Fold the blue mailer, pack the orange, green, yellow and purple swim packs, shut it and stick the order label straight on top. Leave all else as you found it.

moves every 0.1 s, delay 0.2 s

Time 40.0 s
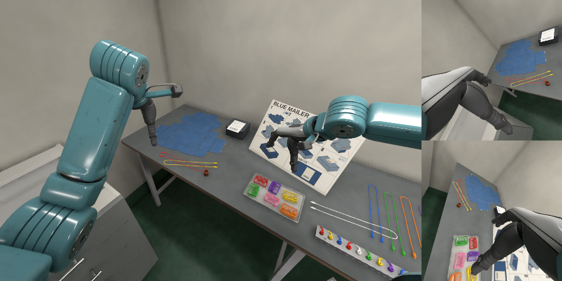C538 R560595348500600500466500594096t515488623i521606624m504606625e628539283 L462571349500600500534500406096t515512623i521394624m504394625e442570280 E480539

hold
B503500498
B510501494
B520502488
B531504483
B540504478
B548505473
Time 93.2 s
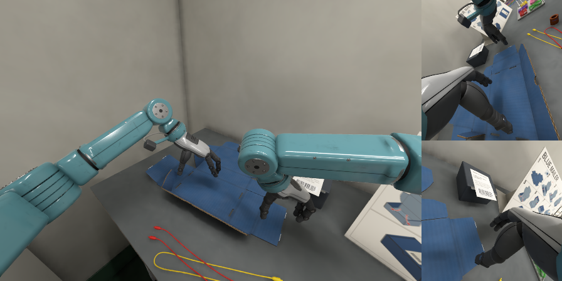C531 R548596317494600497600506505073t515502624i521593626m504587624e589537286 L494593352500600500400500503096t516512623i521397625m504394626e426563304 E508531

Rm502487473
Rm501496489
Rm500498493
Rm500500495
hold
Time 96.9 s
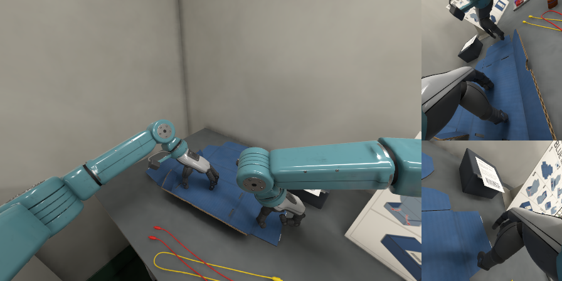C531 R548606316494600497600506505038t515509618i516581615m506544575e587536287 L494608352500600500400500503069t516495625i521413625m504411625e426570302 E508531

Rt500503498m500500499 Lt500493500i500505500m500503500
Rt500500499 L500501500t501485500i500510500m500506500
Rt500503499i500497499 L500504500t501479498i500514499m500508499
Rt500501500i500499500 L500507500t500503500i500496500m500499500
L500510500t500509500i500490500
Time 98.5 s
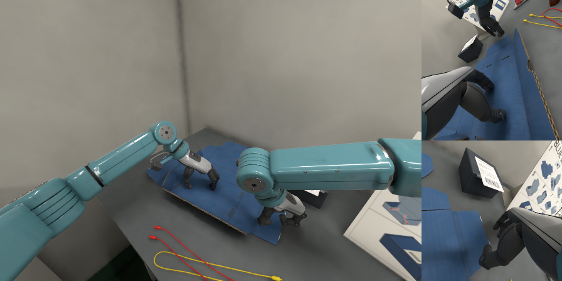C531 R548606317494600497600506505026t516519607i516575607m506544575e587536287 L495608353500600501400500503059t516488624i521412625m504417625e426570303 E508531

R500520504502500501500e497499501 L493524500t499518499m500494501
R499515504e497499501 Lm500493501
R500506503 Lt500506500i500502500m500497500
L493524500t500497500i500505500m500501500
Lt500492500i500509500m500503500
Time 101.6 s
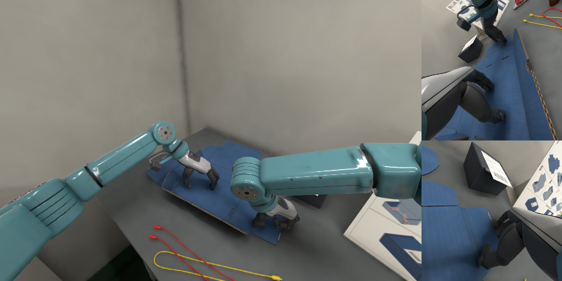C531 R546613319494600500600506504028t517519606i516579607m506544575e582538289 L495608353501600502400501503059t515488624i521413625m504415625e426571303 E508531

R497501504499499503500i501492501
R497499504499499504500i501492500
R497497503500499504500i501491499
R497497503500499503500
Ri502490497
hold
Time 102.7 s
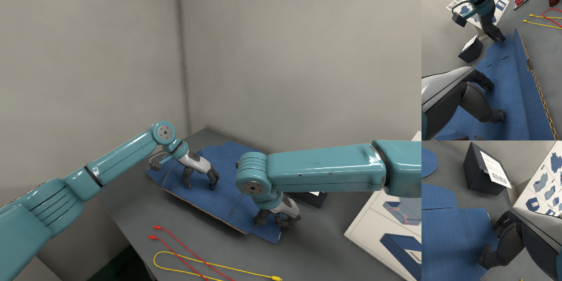C531 R546610319488599499599512504027t517519606i516577609m506544575e586536288 L495608353501600501400501503059t515488623i521413625m504415625e426571303 E508531

R488482510499499512500i502490496
R483482513499498511500
R479483514499499508500
R479485516i501496500e484491505
R491484517500499498500i500499501
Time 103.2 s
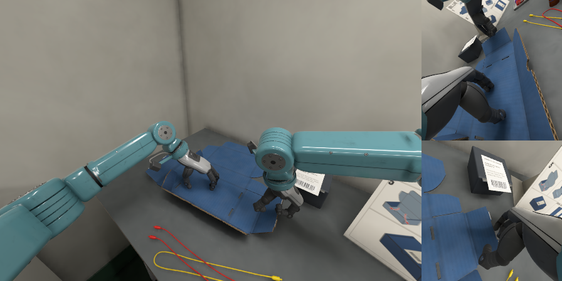C531 R543600322467594498594534504024t517519606i517571605m506544575e594534284 L495608353501600501400501503059t515489623i521414625m504415625e426571303 E508531

R506483519500499494500i500501502
R512491529501500489500i499502502
R510501540501500485500i499503501
R508507546501500483500i499503501
R508512545501500483500i500503500
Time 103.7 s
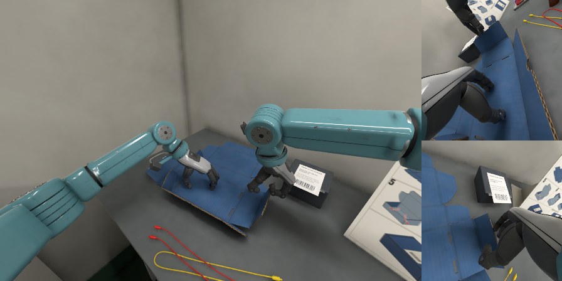C531 R541592331471596498596529505023t517519606i517570607m506544575e586530287 L495608353501600501400501503059t515488623i521413625m504415625e426571303 E508531

R506527531501500489500i500502500
R504542514i500502500
R504545505e496521503
R502537503
R500522502500499499500
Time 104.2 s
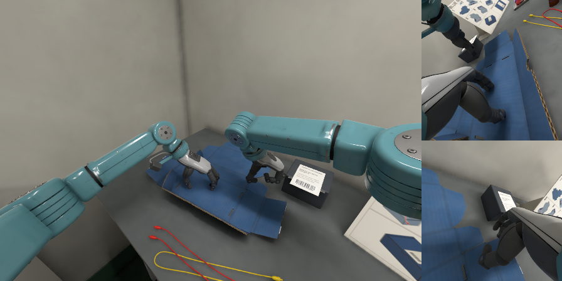C531 R546602347493600499600508505026t517519606i517575607m506544575e568538291 L495608353501600501400501503059t515488623i521413625m504415625e426571303 E508531

hold
R500503502500500500500
hold
hold
hold
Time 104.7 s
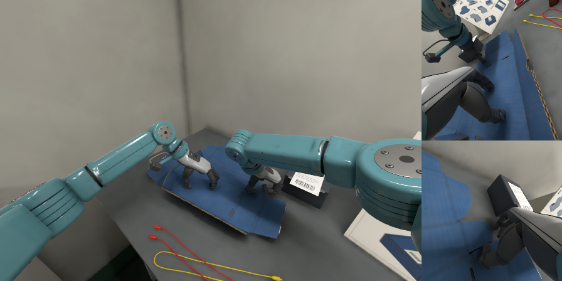C531 R546612347493600500600507505026t517519606i516575608m506544575e567543292 L495608353501600501400501503059t515488623i521413625m504415625e426571303 E508531

hold
hold
R500503503
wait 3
R500503502
R500506502
R501507502
R500506502500499500500
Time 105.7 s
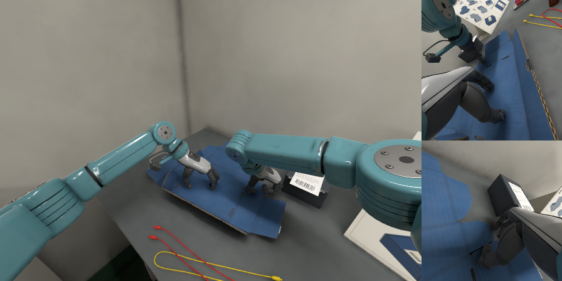C531 R546612348493600500600507505026t517519606i516575608m506544575e567543292 L495608353501600501400501503059t515488623i521413625m504415625e426571303 E508531

R499506502
R497507503
R495506505499500500500t499500500
R494505506
R494505505
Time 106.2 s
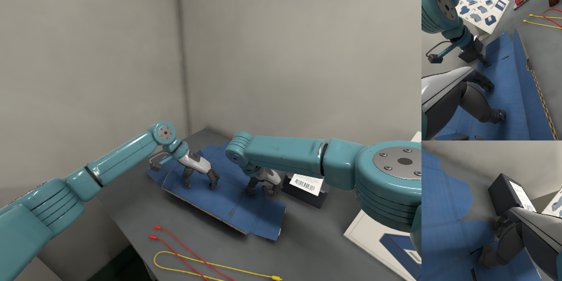C531 R546613348493600500600507506026t516519606i516575607m506544575e567544292 L495608353501600501400501503059t515488623i521413625m504415625e426571303 E508531

R495505504i500501502
R496505503t501499501
hold
hold
R498503502499500502500i500499501
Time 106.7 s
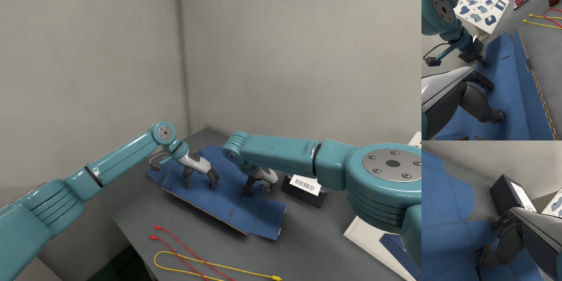C531 R545613349494600500600506506026t516519606i516576607m506544575e564545292 L495608353501600501400501503059t515488623i521413625m504415625e426571303 E508531

R498500502499499504500i500498501
R498497502499499505500t500499500
R498493503499500506500
R497489504499500506500t500500499
R495487505499500507500i501496499
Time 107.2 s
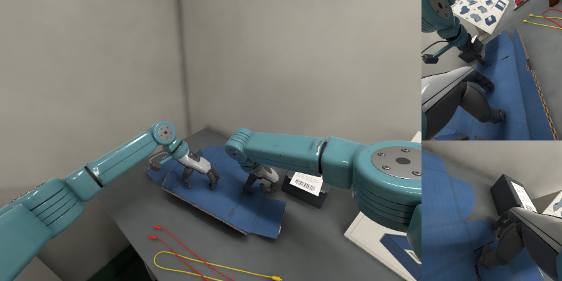C531 R544611349489599499599511506028t516518607i516577609m506544575e566544292 L495608353501600501400501503059t515488623i521413625m504415625e426571303 E508531

R492484507500500506500
R488483510500499504500i501494498
R481483513500498500500
R476486515500498496500i502492497
R473493516501496494500i501492498e456510499
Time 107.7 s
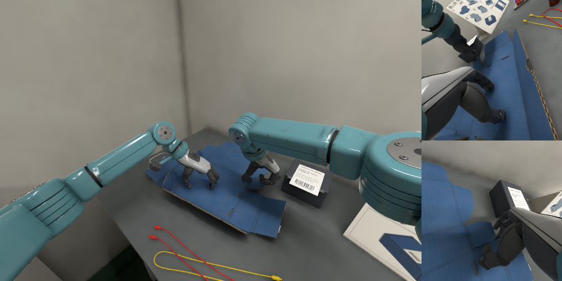C531 R542604350481598499598519505028t517518606i516579609m506544575e568540292 L494608353501600501400501503059t515489623i520414625m504415625e426571303 E508531

R474500515502494493500i501493500e458515497
R478506511503491495500e475513498
R481510508504487497500i500499503e495509500
R486512507504484500500i499502503e514507502
R490513505505483502500i499504504e525508504
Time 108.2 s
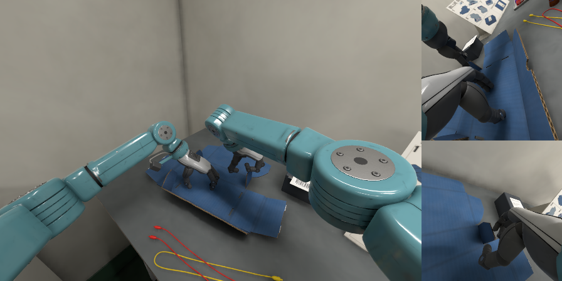C531 R531597357491600503598508515023t517518606i518569604m506544575e550543291 L495608353501600501400501503059t515488623i520413625m504415625e426571303 E508531

R493509505505483503500i499504502e530508503
R493507504505482503500i499504501e529508501
R494509504504482504500i499503501
R495508504504482505500
R496509503504482505500i500501500
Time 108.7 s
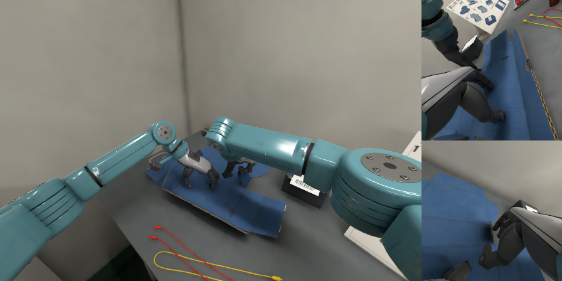C531 R526601358487599508589508546026t517518606i516574608m506544575e561547292 L495608353501600501400501503059t515488623i520413625m504415625e426571302 E508531

R496510503503482505500
R497511503502482505500
R498512503502482506500
R498513502502482506500i500500499
R499514502502482506500
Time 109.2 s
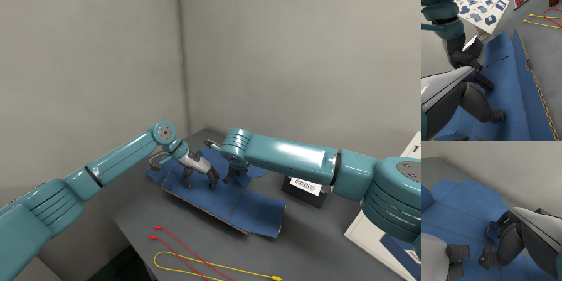C531 R524605359475597508568511572027t517518606i516576608m506544575e574550291 L495608353501600501400501503059t515488623i520413625m504415625e426571303 E508531

R499514503502482506500
R500510503502483505500e518506494
R501488503503491503500e514493496
R504465503505500502500e512482498
R509458504506507501500e512479497
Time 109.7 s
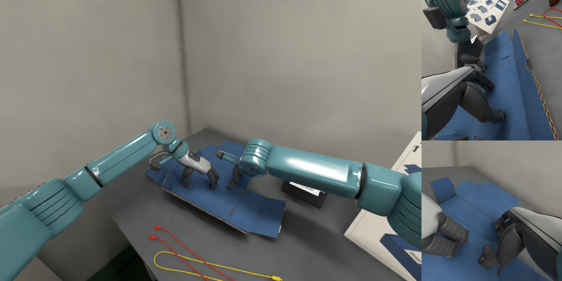C531 R523610359465593503541513590027t517518606i516576607m506544575e585554288 L495608353501600501400501503059t515489623i520414625m504415625e426571302 E508531

R516464505507510501500e513482496
R524473507507513500500i500499500
R528482508507514500500
R519492506505509500500
R508499504502504500500
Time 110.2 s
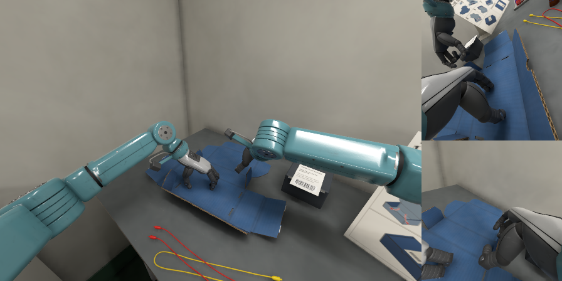C531 R531590361465591520555502584027t517518606i516575607m506544575e592546286 L495608353501600501400501503059t515489623i520414625m504415625e426571303 E508531

hold
R499503503499500500500
hold
hold
R497499480499502495500t499496502i499504501
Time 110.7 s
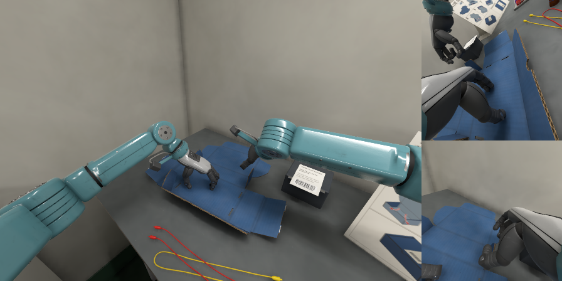C531 R535589362466591525560500580026t517518606i516575607m506544575e594545285 L495608353501600501400501503059t515489623i520414625m504415625e426571302 E508531

R494497458498503490500e503488498
R492495448498504488500i499504501e499485500
R492497448498505488500e494486502
R491501449498505488500e486490505
R490505450498505488500e479486507
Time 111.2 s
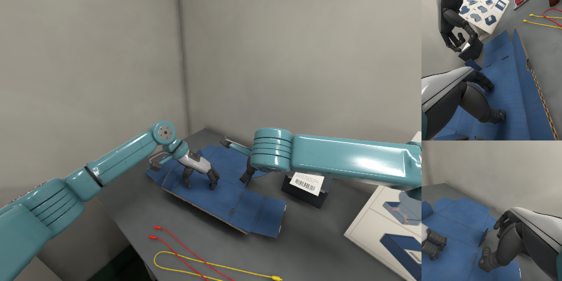C531 R533587345479594525563493577032t516514608i516579609m506544575e594541285 L495608353501600501400501503059t515489623i520414625m504415625e426571303 E508531

R488512453498506488500e468479509
R488520458499506488500e459476509
R490528466499506489500e457486508
R493533474499507490500e461506509
R498533486499507493500e473517507
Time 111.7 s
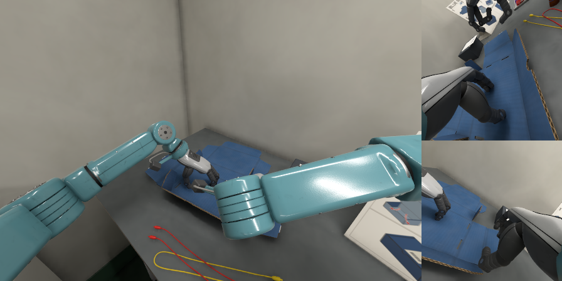C531 R528592320501597526568480571033t516514608i516579609m506544575e582533288 L495608353501600501400501503059t515489623i520414625m504415625e426571302 E508531

R502530498500506496500
R508518510500508498500
R512512520499510499500 L497526500
R510500527499512499500t504501501
R505493530500513500500t507501501e493491500
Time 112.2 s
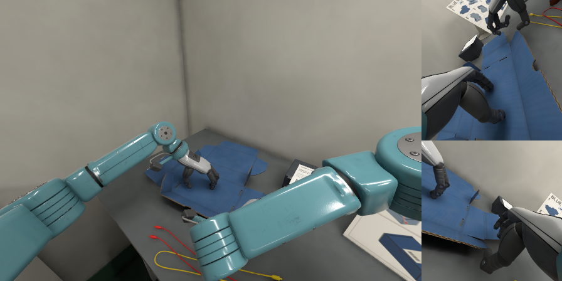C531 R529604315512596524574475562033t512514608i516580609m506544575e570538292 L495609354501600502400501502059t514488623i519413625m504415625e426571303 E508531

R498491533500511501500e486484499 L496526497
R490495534499509503500e483491500
R480500531498506505500t514496503e481505502
R473505526497504505500t513494503e481519504
R475504518498502505500t509498501e485522503
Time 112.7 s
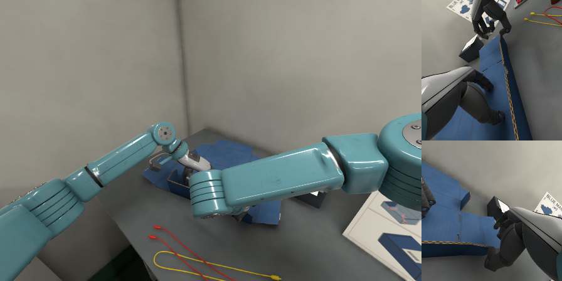C531 R528599327513597519584479550030t512517607i516580609m506544575e568533291 L494608354501600502400501502061t512490623i518415625m504415625e426571303 E508531

R475507512498501506500t506499500e486523502
R475511508497500507500t504500500e486522501
R476510504497500506500e488516499 L496525497
R485492502498498503500t500500499e493499499
R494473502500496500500t499501499e501484499
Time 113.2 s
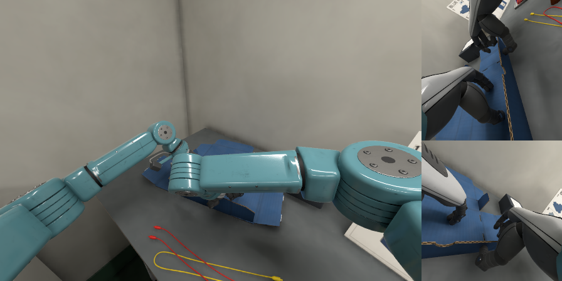C531 R515602333503599513587491548034t521513609i516580609m506544575e559544292 L495608353501600502400501502060t513490623i519414625m504414625e426571302 E508531

R499469501502493498500t498501499e506479499
R499476499502490497500t496501500
R498484496502487495500t496501500
R497489494503486494500t496500500
R496494493504485494500t498500500
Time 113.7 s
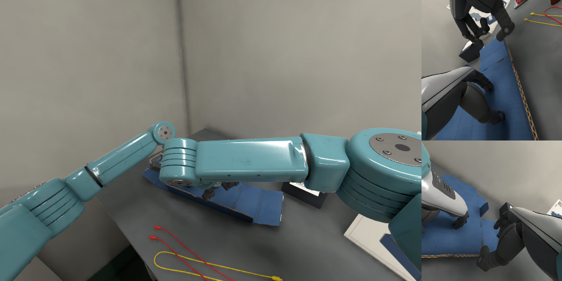C531 R512590332504599515581488558033t518514608i516580609m506544575e559538292 L495608354501600502400501502060t513490623i519414625m504414625e426571302 E508531

R495497492503485494500
R493503489502487495500
R492510487502490496500e498506501
R491519487502493497500e496517502
R492525489501496498500e495527503
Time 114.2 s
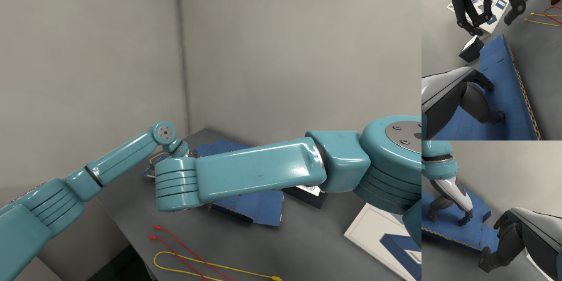C531 R510588327509597523562477575033t516514608i516580609m506544575e561534291 L495608354501600502400501502060t513490623i519414625m504414625e426571302 E508531

R496527495e498530502
R500526503
R505520511
R508514515
R510507518
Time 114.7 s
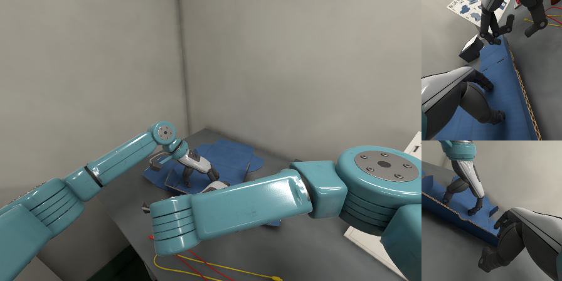C531 R508600323510596525557474578033t516514608i516580609m506544575e559546292 L495608353501600502400501502060t513490623i519414625m504414625e426571302 E508531

R510502518
R509499518
R508499516
R505499511
R501500504
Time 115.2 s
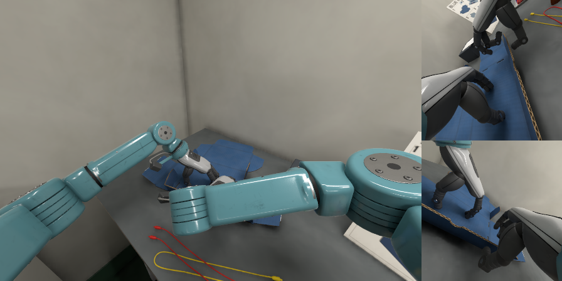C531 R513601331510596525557474578033t516514608i516580609m506544575e563547292 L495608353501600502400501502060t513490623i519414625m504414625e426571302 E508531

R496500495
R492498488
R491492487
R492484490e494489500
R494474494e497482500
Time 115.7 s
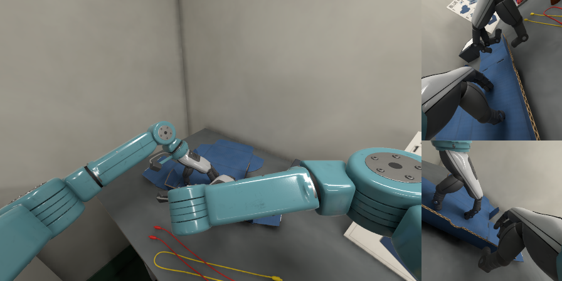C531 R511600329510596525557474578033t516514608i516580609m506544575e563546292 L495608353501600502400501502060t513490623i519414625m504414625e426571302 E508531

R497469497e500481499
R498479499
hold
hold
R500501503
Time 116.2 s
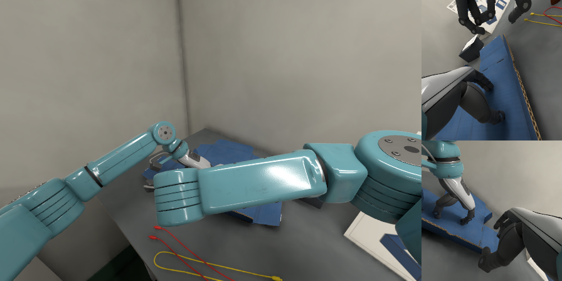C531 R509588326510596525557474578033t516514608i516580609m506544575e562539292 L495608353501600502400501502060t513490623i519414625m504414625e426571302 E508531

hold
R511503498500500501500e511492499
R530506489501502502500e526482497
R543512484501503502500e532475494
R543521486500503502500e533484494
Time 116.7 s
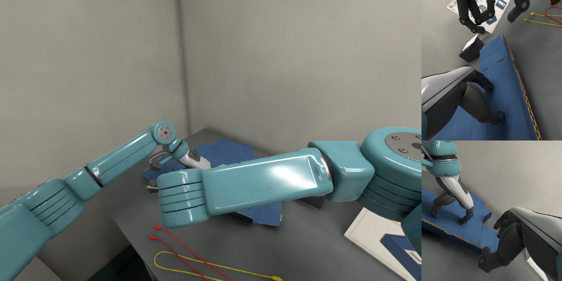C531 R512588325509596526558474577033t516514608i516580609m506544575e564538292 L495608353501600502400501502060t513490623i519414625m504414625e426571302 E508531

R536531493e526501496
R526542503499501500500e517517500
R515537507
R506520505
hold
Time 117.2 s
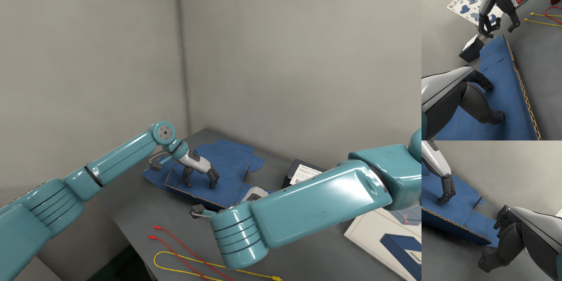C531 R531602320508596526561474575033t516514608i516580609m506544575e578535290 L495608353501600502400501502060t513490623i519414625m504415625e426570302 E508531

R500502502
R500502502
R501501504500501500500
R506498512500506500500
R512496521500511500500
R512495526500513500500
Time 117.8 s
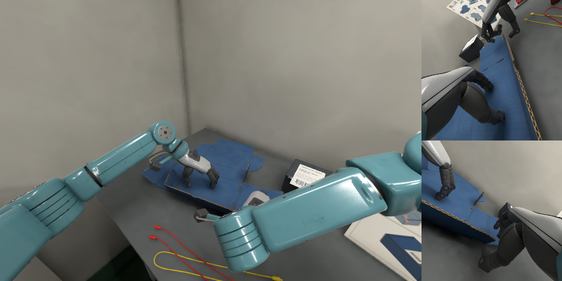C531 R532605321508596526562474574033t516514608i516580609m506544575e579537290 L495608353501600502400501502060t513490623i519414625m504415625e426571302 E508531

R508495528499513500500e493499501
R501496529499511501500e488498502
R495497529499509501500
R489499527498506502500t500501500
R485499525498503503500
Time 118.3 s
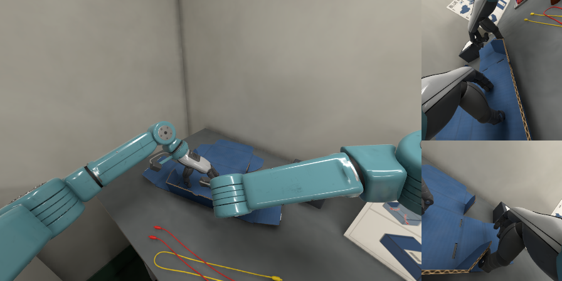C531 R536602334513596523577476559033t515514608i516580609m506544575e576538290 L495608354501600502400501502060t513490623i519414625m504415625e426571302 E508531

R489500516499501503500
R495501507
Rt502500500
hold
hold
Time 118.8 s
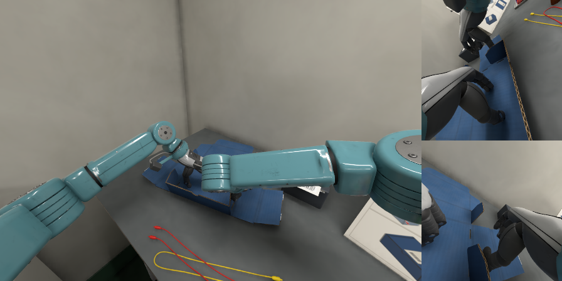C531 R531601342511597520580480556032t514515608i516580609m506544575e570539291 L495608353501600502400501502060t513490623i519414625m504415625e426571302 E508531

Rt502499500
R494502504499500501500
R484504507497500503500
R477505508496500504500
R475506505496500505500
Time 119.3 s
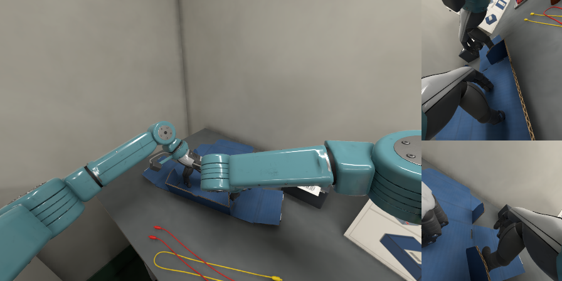C531 R530601342509598520580481557032t516515608i516580609m506544575e570539291 L495608353501600502400501502060t513490623i519414625m504415625e426571302 E508531

R477506500496500505500e486511501
R478506497496500505500t500499500e489516501
R483499497497500504500e495515500
R492486500e499503500
R499475503t499500500
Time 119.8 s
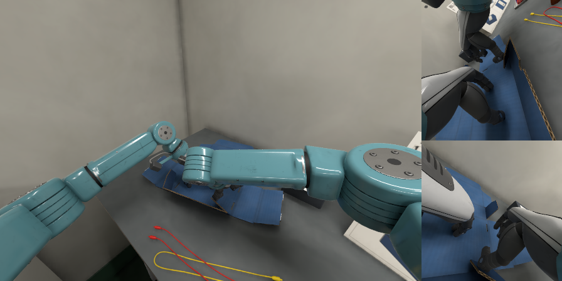C531 R517603342501599513581492558033t517514608i516580609m506544575e562544292 L495608353501600502400501502060t513490623i519414625m504415625e426571302 E508531

R501471504
R501479504
R501491503
R500499503
hold
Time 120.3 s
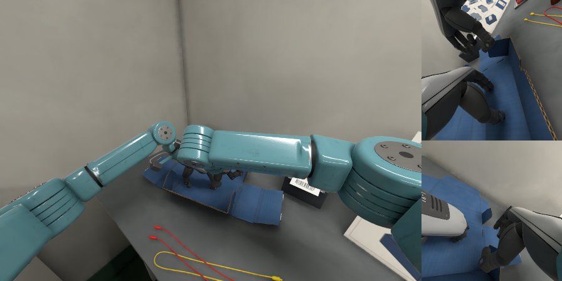C531 R517592342500599512581493558033t516514608i516580609m506544575e562542292 L495608353501600502400501502060t513490623i519414625m504415625e426571302 E508531

hold
hold
hold
R497499497502494497500
R493496491504487495500
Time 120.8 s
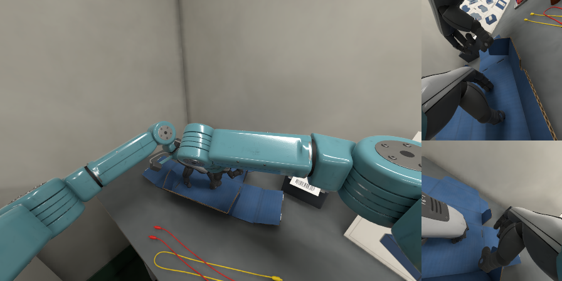C531 R517591342500599512581493558033t516514608i516580609m506544575e562541292 L495608353501600502400501502060t513490623i519414625m504415625e426571302 E508531

R491495488504484494500
R491496488504484494500
R491497488504485495500
R491498488503486495500e504491499
R491503485503488496500e502492499
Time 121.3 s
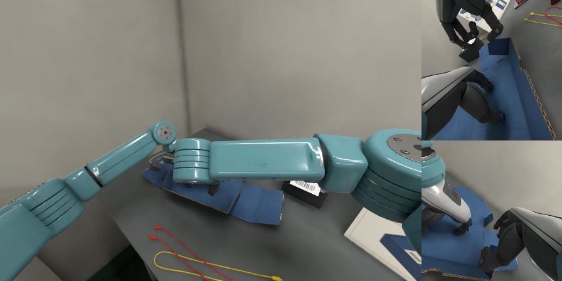C531 R513589337505598520565481574033t516514608i516580609m506544575e564539292 L495608353501600502400501502060t513490623i519414625m504415625e426571302 E508531

R490509483502490496500
R490518484501493497500
R491525486500496499500e494518502
R494531491500498500500e495523502
R498532497
